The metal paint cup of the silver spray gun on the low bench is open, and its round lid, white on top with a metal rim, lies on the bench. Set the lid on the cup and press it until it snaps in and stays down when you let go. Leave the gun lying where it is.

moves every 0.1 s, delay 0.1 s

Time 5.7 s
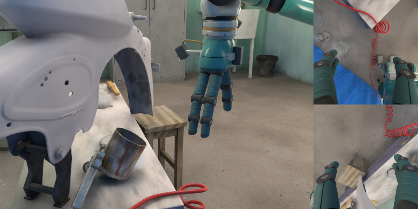C519 R546543493500600500446500416126t500425646i512574647m488574647e608495533 L524551380501600500554500584126t500575645i512426647m488426647e555474314

hold
Le498505497
Le494513494
Le491517492
Le491518493
Le492517494
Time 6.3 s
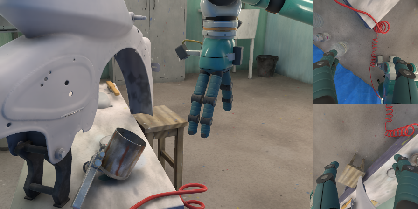C519 R546543493500600500446500416126t500425646i512574647m488574647e608495533 L524551380501600500554500584126t500575645i512426647m488426647e551481311

Le493515495
Le493514496
L500501501500499500500t500495500i500505500m500505500e493512497
L498502505500495500500t500493503i500505502m500505502e490510501
L494502511501490501500t500499500i500501500m500501500
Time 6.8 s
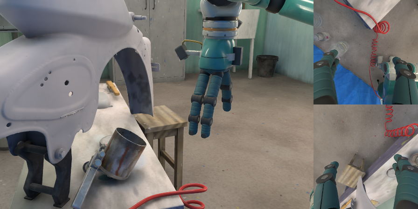C519 R546543493500600500446500416126t500425646i512574647m488574647e608495533 L524551381501600500552500586125t500571646i512430647m488430647e547488310

L490504519501484501500t500495501i500504501m500504501
L486506526501478502500t500482503i500514503m500514503
L484508532502472502500t500499499i500501499m500501499
L482509536503469502500t500492501i500507501m500507501
L481510537503468502500t500510497i500493498m500493498
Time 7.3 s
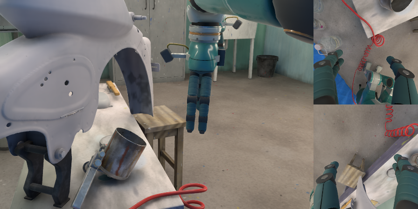C519 R546543493500600500446500416126t500425646i512574647m488574647e608495533 L518554394498600502516498599109t500562648i512436649m488436649e534498317

L481511537504467502500i500495498m500495498e470530532
L481512537504467502500e475525534
L481513537504467502500e479521533
L482515536505467502500e483521532
L482515535505467502500e486520531
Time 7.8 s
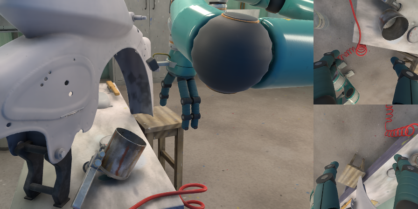C519 R546543493500600500446500416126t500425646i512574647m488574647e608495533 L507561415492600506456491589122t500570646i512431646m488431646e518514336

L482516534505468501500
L481515534506468501500
L482516533506468501500
L482517533507468501500
L482517532507468501500
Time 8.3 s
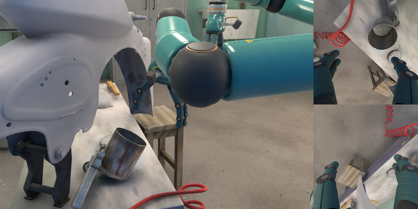C519 R546544493500600500446500416126t500425646i512574647m488574647e608495533 L497571436486599509410483540122t500570646i512431646m488431646e511526357

L482517531507468501500
L483517530508468500500
L483518528508469500500
L483518527509469500500
L483517526509468500500
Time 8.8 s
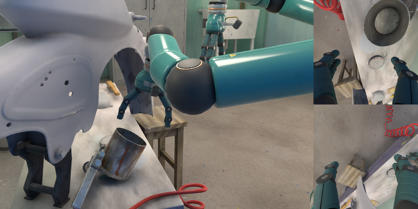C519 R546543493500600500446500416126t500425646i512574647m488574647e608495533 L488579451481597512403482486122t500570646i512431646m488431646e511533370

L483517525509468499500
L484517523510469499500
L484517522510469499500
L483518520510470499500
L482519520510472499500
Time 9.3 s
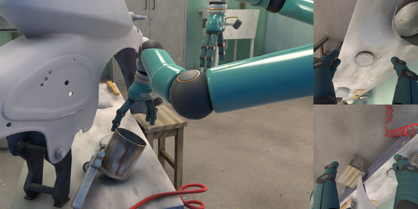C519 R546543493500600500446500416126t500425646i512574647m488574647e608495533 L478590466474595516432494427122t500570646i512431646m488431646e515542385

L482519519509476499500
L482517517507482499500
L484514514505488500500
L489510509502494501500
L493507505501498500500
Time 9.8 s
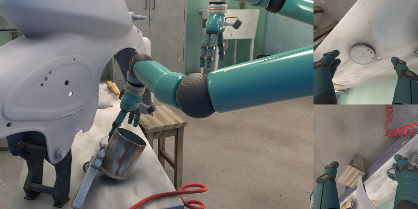C519 R546544493500600500446500416126t500425646i512574647m488574647e608495533 L470598474471594518457504410122t500570646i512431646m488431646e518545395

L496503502
hold
L501500500500500501500
hold
hold
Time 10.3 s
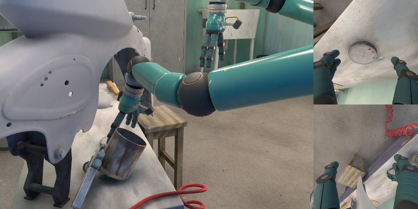C519 R546543493500600500446500416126t500425646i512574647m488574647e608495533 L469599475471594518458504409122t500570646i512431646m488431646e519545397

hold
L497503503t500498500i500502500m500502500
L493507506t500497501i500502501m500502501
L490511509t500494501i500505501m500505501
L487515512t500499500i500501500m500501500
